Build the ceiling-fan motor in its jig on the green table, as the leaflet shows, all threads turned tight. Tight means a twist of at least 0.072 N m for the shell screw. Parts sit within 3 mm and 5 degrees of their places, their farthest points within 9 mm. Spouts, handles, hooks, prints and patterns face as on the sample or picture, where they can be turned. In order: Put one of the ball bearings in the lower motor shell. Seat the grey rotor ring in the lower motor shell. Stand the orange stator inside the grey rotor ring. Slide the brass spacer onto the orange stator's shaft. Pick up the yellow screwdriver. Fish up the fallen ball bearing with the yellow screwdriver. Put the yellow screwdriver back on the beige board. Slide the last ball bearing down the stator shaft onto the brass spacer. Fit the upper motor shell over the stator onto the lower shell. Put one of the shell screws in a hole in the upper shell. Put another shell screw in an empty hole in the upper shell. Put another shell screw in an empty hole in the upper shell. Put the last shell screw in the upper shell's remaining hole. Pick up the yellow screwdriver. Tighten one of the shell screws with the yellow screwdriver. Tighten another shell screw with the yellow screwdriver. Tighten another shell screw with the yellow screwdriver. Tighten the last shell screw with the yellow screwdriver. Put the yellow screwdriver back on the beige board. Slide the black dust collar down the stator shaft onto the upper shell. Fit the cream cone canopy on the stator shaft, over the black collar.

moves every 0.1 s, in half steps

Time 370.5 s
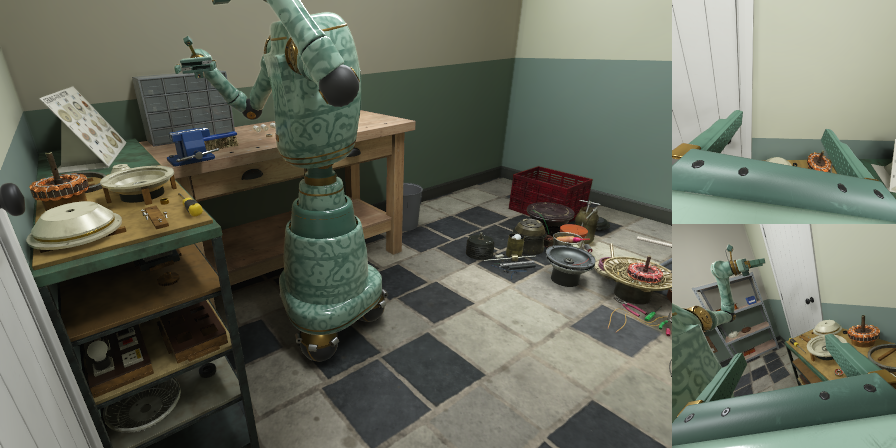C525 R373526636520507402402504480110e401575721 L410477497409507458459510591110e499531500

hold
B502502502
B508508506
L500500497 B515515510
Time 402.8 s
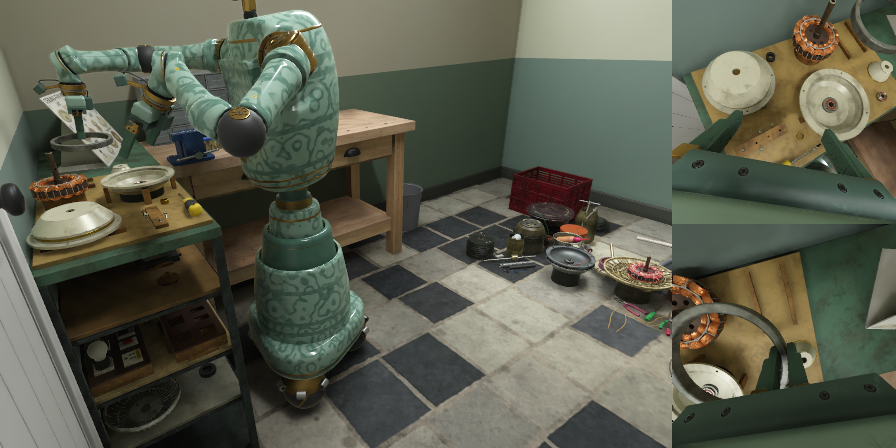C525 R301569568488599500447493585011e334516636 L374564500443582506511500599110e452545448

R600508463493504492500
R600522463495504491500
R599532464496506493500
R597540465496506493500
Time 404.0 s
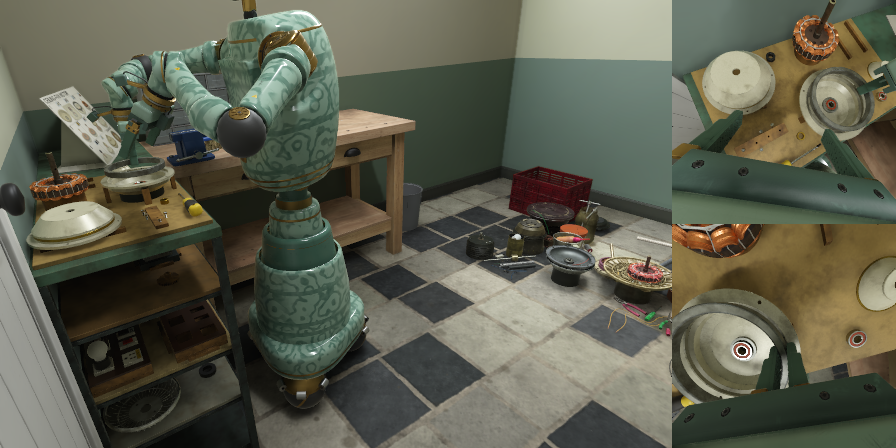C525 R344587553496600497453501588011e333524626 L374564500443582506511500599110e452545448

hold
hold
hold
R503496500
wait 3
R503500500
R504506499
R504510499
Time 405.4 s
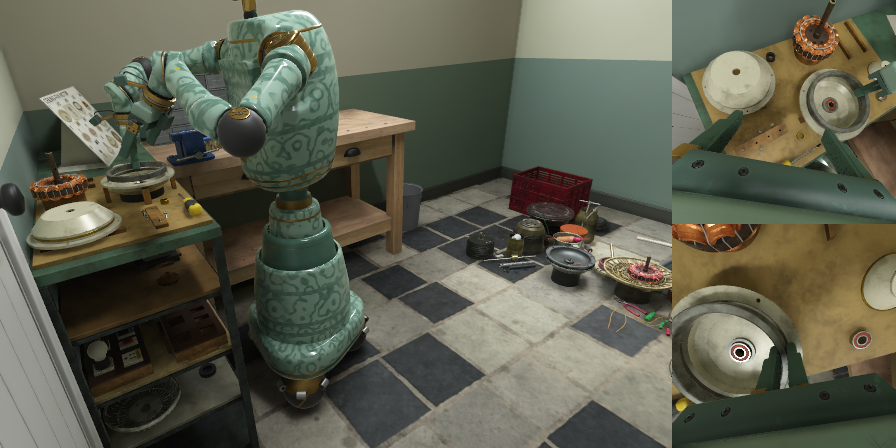C525 R344590553495600497453500588011e333525625 L374564500443582506511500599110e452545448

hold
R501494502499500498500
R501496502
R500498500500500500500
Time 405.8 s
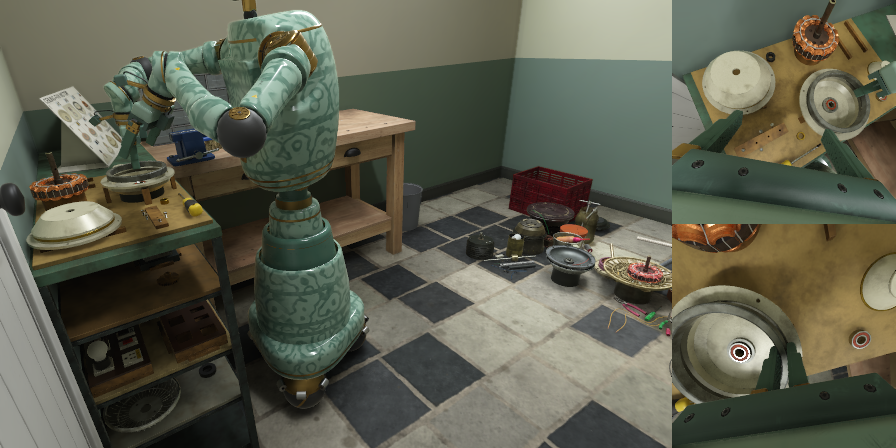C525 R344590553495600498453500588011e333525625 L374564500443582506511500599110e452545448

R500500500502500499500
R500498500500500500500
R503498500
R503498500
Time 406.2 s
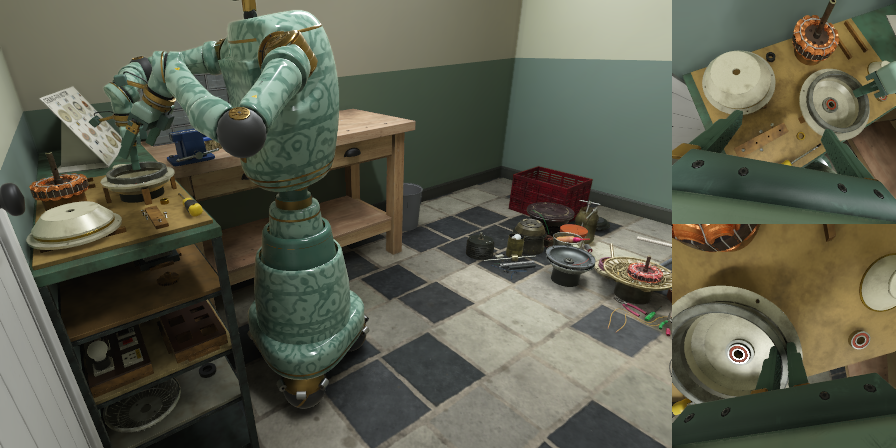C525 R344590553495600500453498588011e333525624 L374564500443582506511500599110e452545448

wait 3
R501498502
hold
R503498500
hold
hold
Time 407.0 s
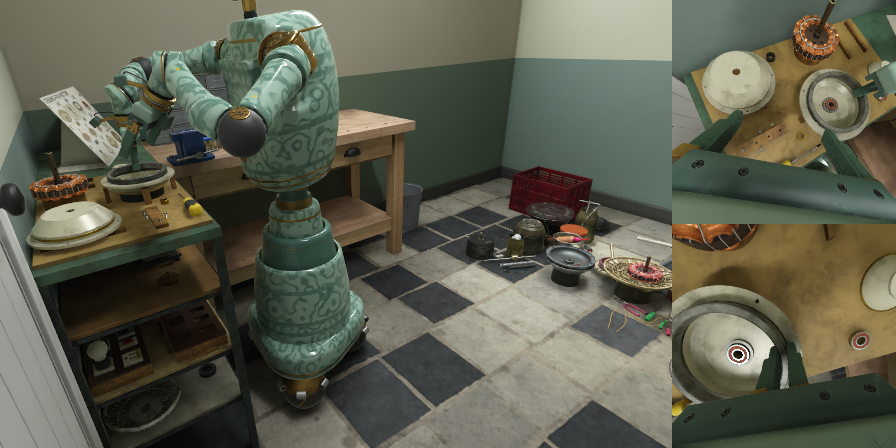C525 R344591553494600500453498588011e333525624 L374564500443582506511500599110e452545448

R502502499500500500510 L492504512500500500460
L483512526500498500460
R501500502499500498500 L469528540500496500460
R501496502 L458542553500494500460
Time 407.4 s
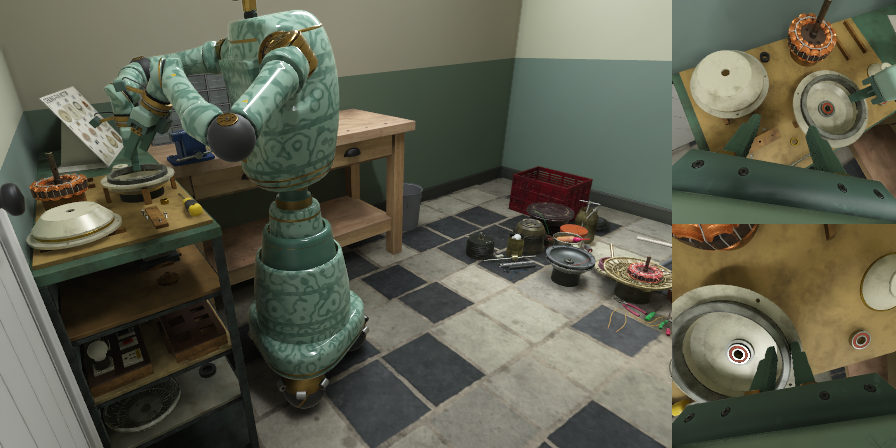C525 R344591553495600500453498588021e333525624 L368569507443582505509500600049e446547451

R501490502499500496500 L457552557500494500460
R501482502500500494500 L461554556497492500466
R503480500501500492500 L466552549498492501500
R501480502501500492500 L470548539e474538544
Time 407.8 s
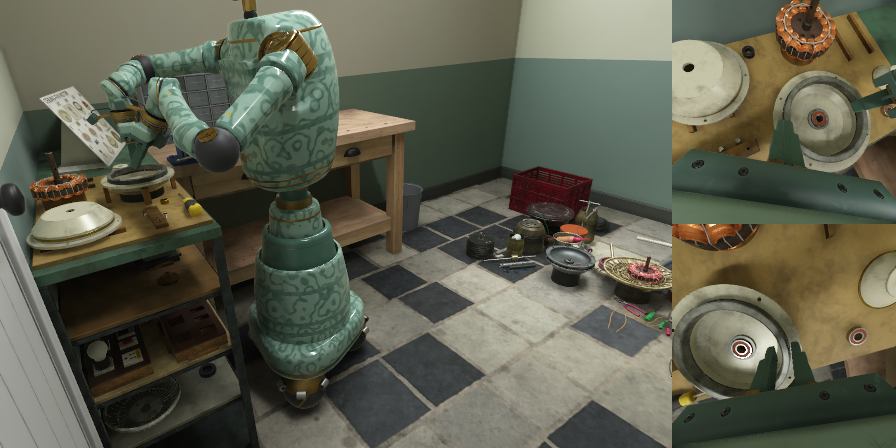C525 R344587553500600500453500588021e333524624 L360580518443582501504501600000e434556462

R500484506 L481534524500498500500e489528530
R498490510500500497500 L492520512500498500500
R495496512 L498508504
R493500514
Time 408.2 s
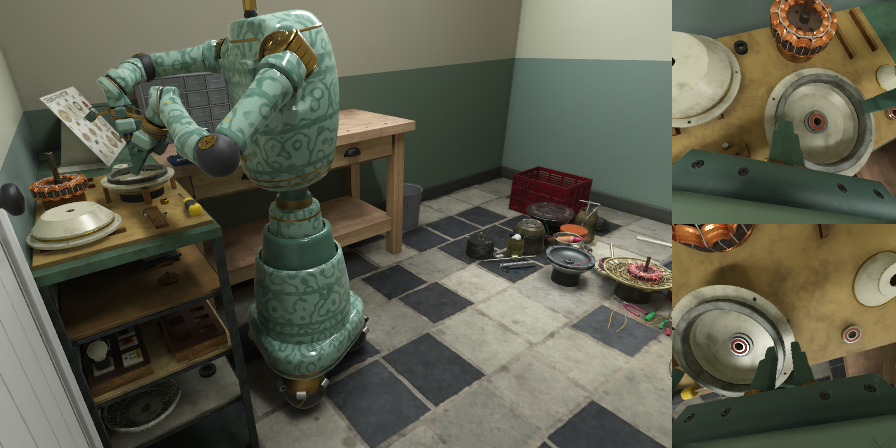C525 R343586555502600500453501588021e333523626 L358584520443582501503501600000e433560466

R495500512
R497500508
L501498502
hold
hold
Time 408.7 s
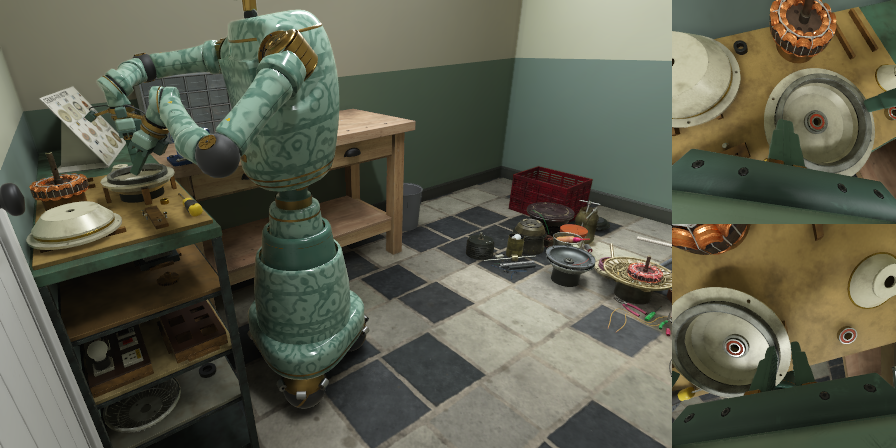C525 R343586556502600500453501588021e333523628 L358584520443582501503501600000e433560466

R501500502 L500500500
L500502500
R500504500 L501504502
R498508501 L501508502
R501510502 L501512502
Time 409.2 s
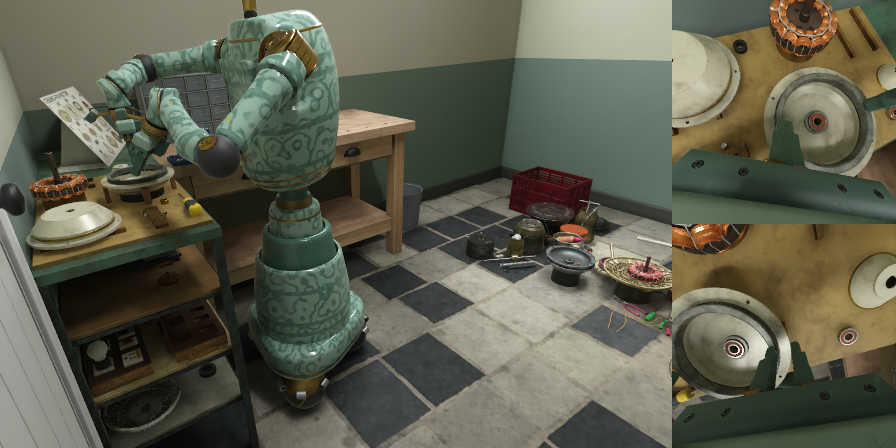C525 R342587556502600500453501588021e333523628 L358585520443582501503501600000e433560466

R501512502 L500514500
R500514500 L500514500
R500518500 L502518499
R500518500 L502524499
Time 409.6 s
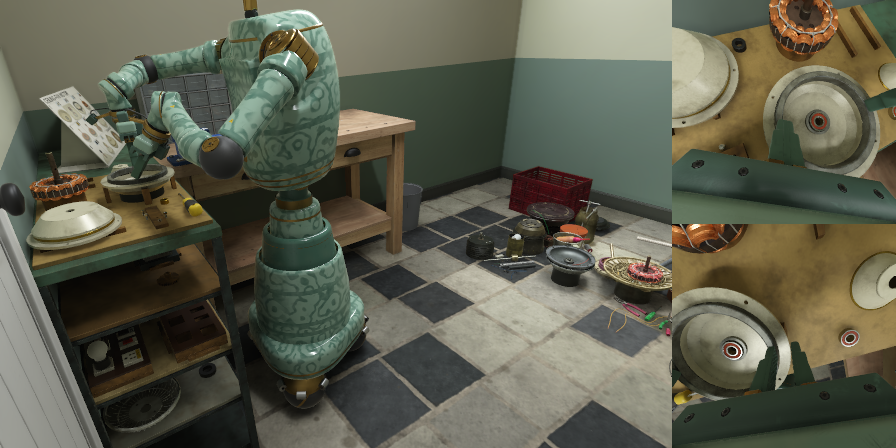C525 R342588557501600499453501588021e333524629 L358587521442581501503501600000e434561467

R500520500 L502526499
hold
L500520500
R500510500 L500516500
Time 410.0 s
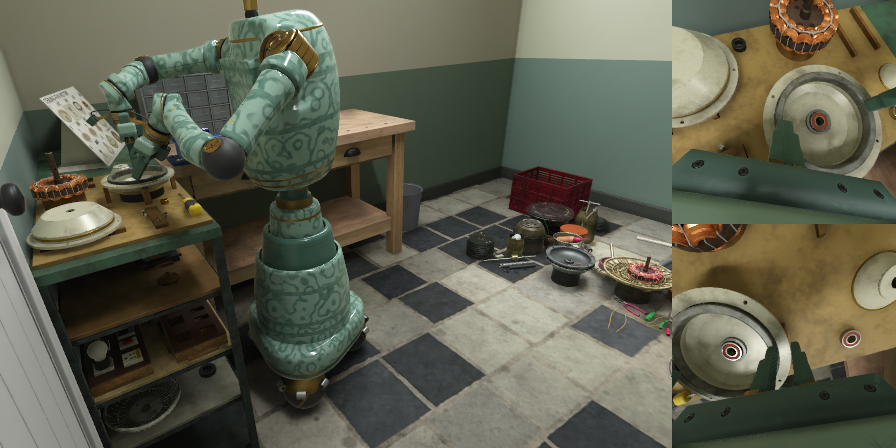C525 R342589557501600499453501588020e333525629 L358588521441581501503501600000e435562467

R500508500 L500510500
R500504500 L500506500
R500502500 L500504500
L502502499
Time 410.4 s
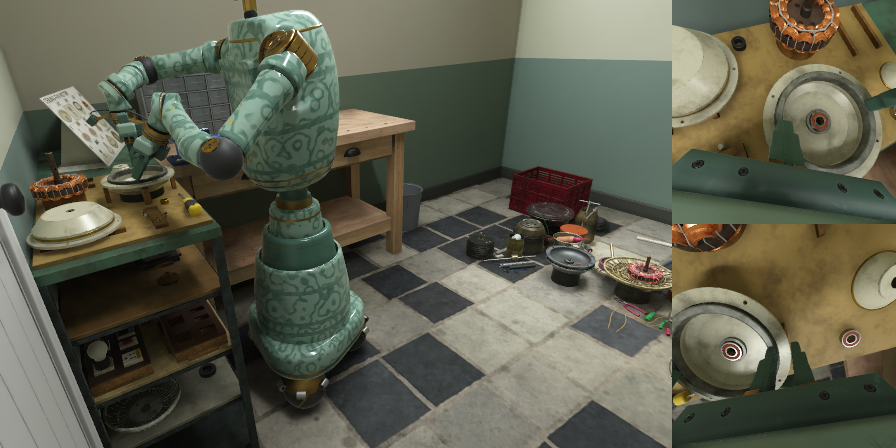C525 R342589557502600500453501588021e333525628 L358588521442582501503501600000e434562467

hold
hold
R500496500500500500519 L502498499
R499488498 L500490497
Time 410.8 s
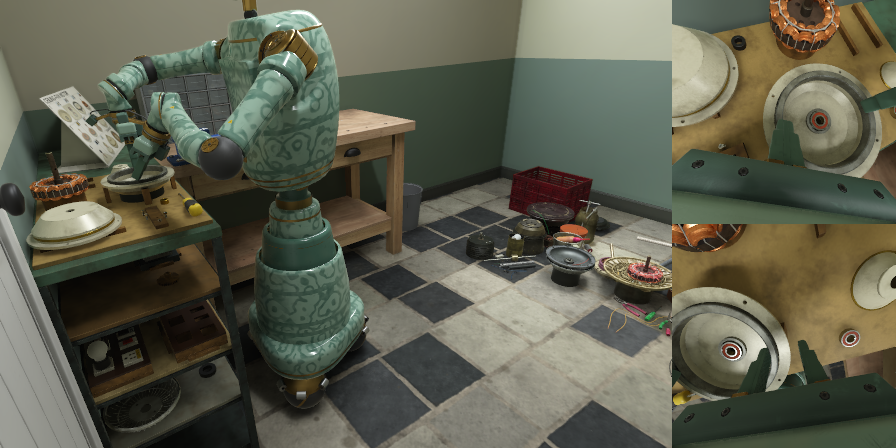C525 R342588557502600500453501588040e333525628 L358588520443582501503501600000e434561466

R487474488497498505500 L498480483500498500500
R473464476494494511500 L498476464500496500500
R453464459486488520500 L496478437500492500500
R436466442478484527500 L493484416500486500500
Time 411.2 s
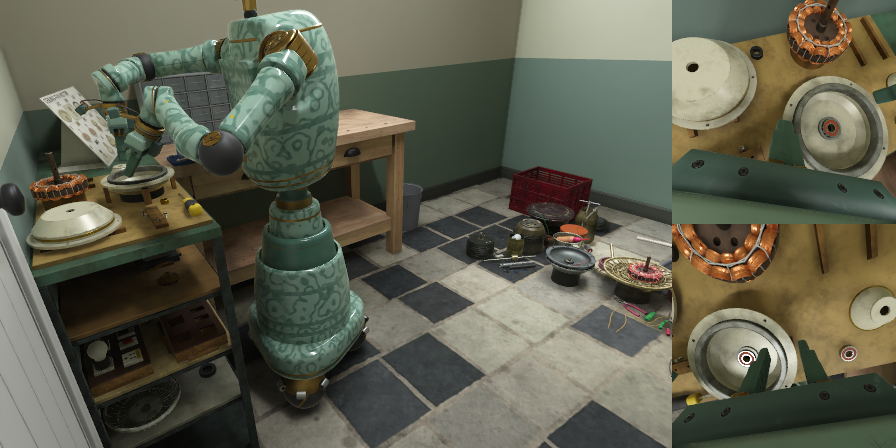C525 R336582551494600494449502586040e333522627 L357583513443582499499501600000e436558462

R424470434474480534500 L491492399500480500500
R418474428472478538500 L490496389500476500500e540488470
R418478428470476539500 L491498386500476500500
R422480430472478538500e503526495 L492502387500476500500
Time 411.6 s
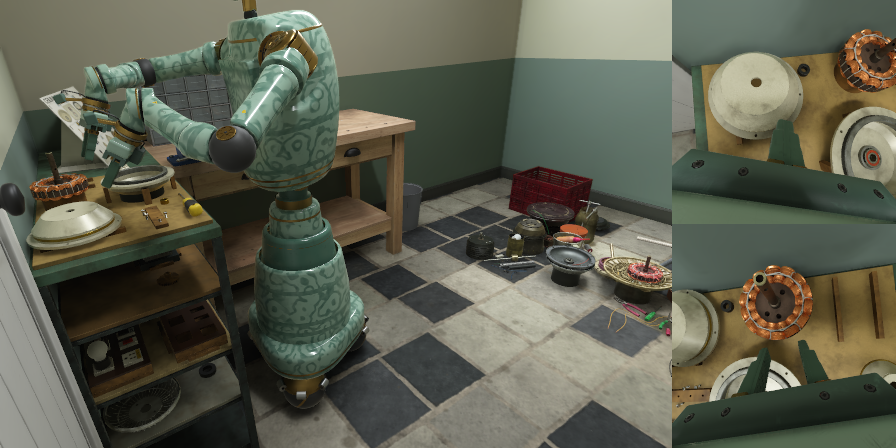C525 R317576534469590469433503574040e333526624 L355583486444582489481501598000e444554456

R432486440475482532500e503522492 L492504387498476501500
R445492450480486526500 L490506389498474501500
R461496465488490516500 L492506390500474500500
R477502480494496508500 L493508395500478500500
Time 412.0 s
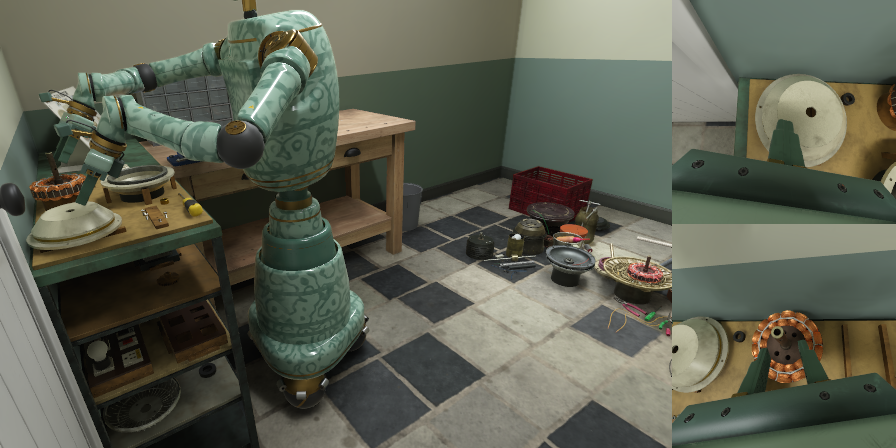C525 R307575525460580456427501568040e334530622 L353584465447582479465501594000e449551452

L495510409500482500500
R499500498 L495512427500488500500
L496508453498494501500
L499504474
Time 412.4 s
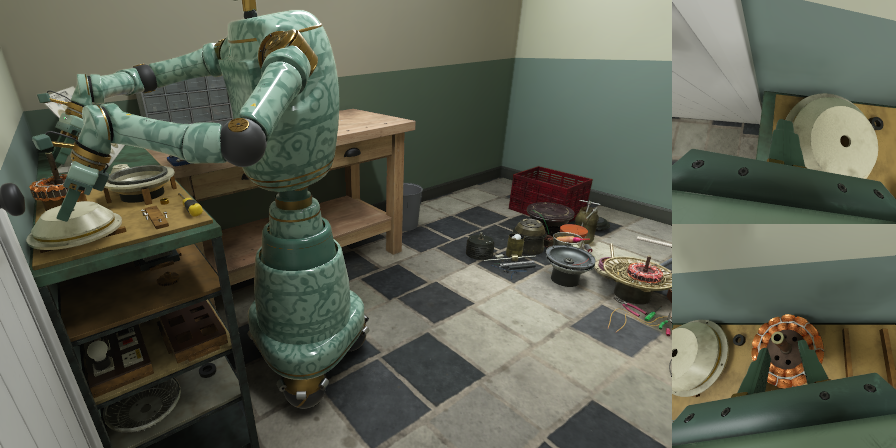C525 R306575523459579455427501568040e334531621 L352587448449582475456501590000e451550451

hold
hold
hold
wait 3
L500500503
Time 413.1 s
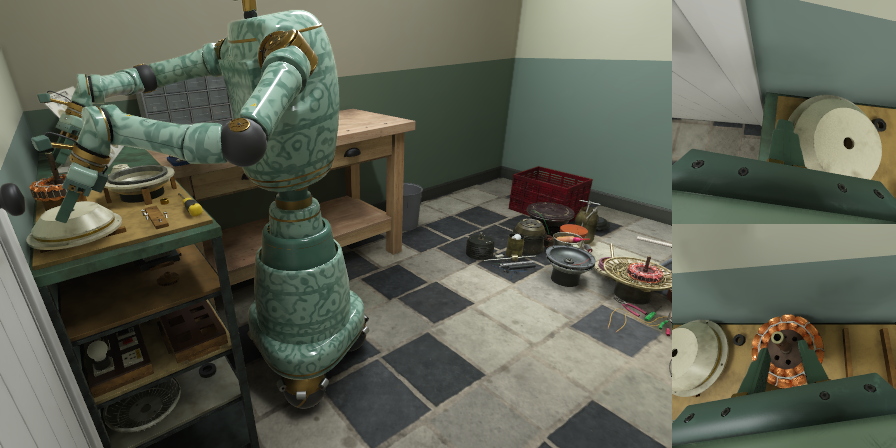C525 R306575524459579455427501568040e334531621 L352587447449582474456501590000e451550451

hold
hold
hold
R495510491
R488520484
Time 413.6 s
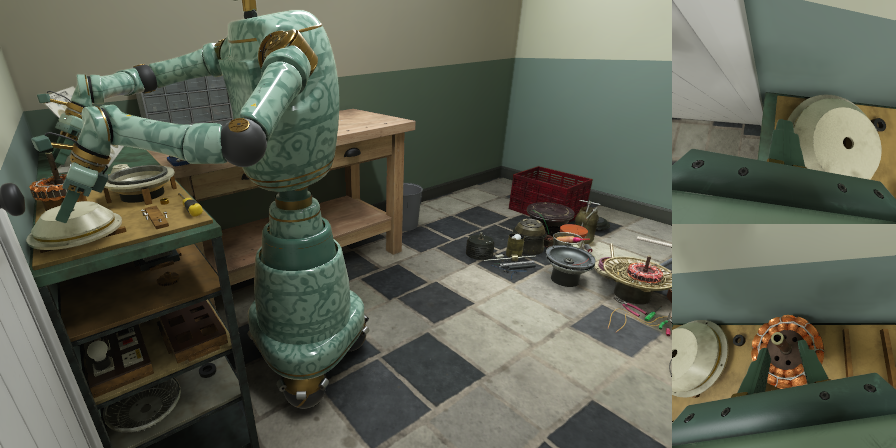C525 R305576523459579455427501568040e334531620 L352587448449582474456501590000e451550451

R486524483500498500500
R488522486
R492516491
R495512494
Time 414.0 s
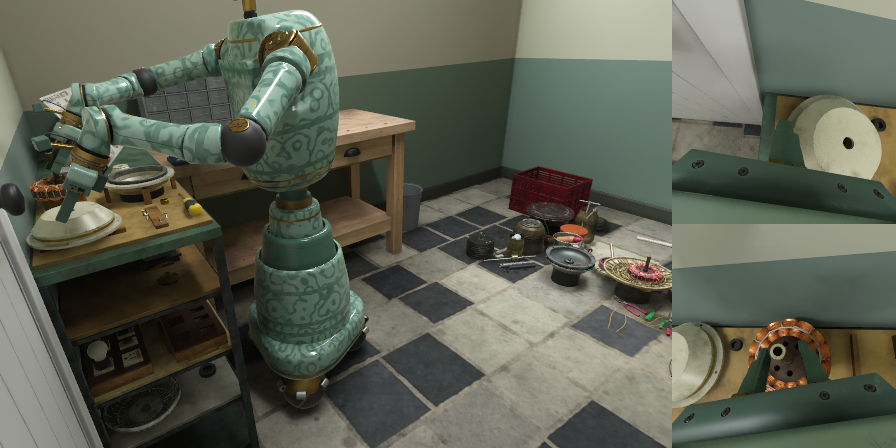C525 R303580520460579454426501567040e335534617 L352587448449582474456501590000e451550451

hold
hold
hold
R501498502500500500460
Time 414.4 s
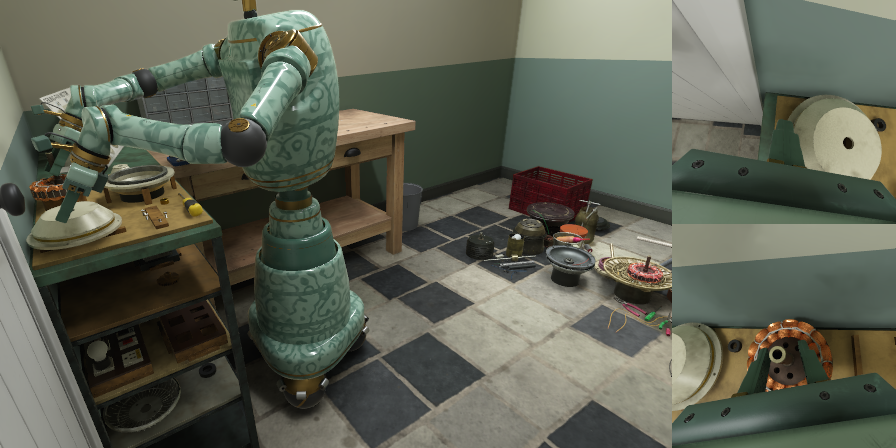C525 R302581519459579454426501567040e335534616 L352587448449582474456501590000e451550451

hold
hold
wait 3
R500490500
R500478500
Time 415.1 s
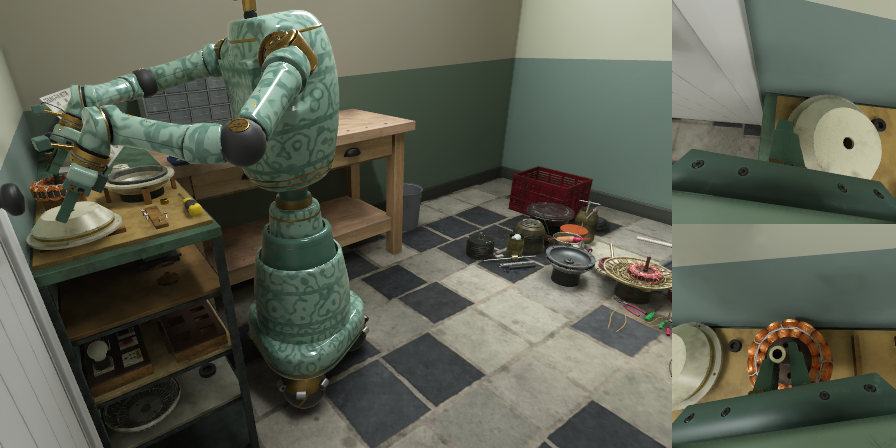C525 R302581519460579454426501567015e335534616 L352587448449582474456501590000e451550451

R500462500
R500446500 L504496502500498500500
R503428500
R507424502
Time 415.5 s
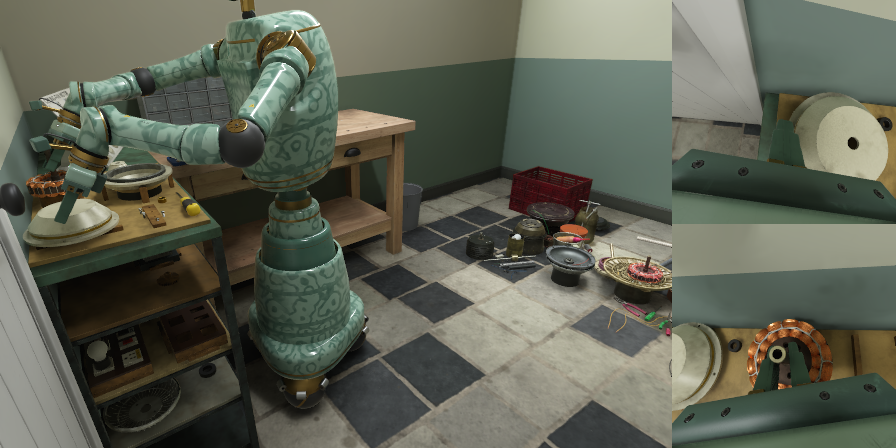C525 R301579519458579455426499567015e335532616 L351587447450582474455501590000e451550451

R512418505
R511428504 L504498502
R508448503
hold
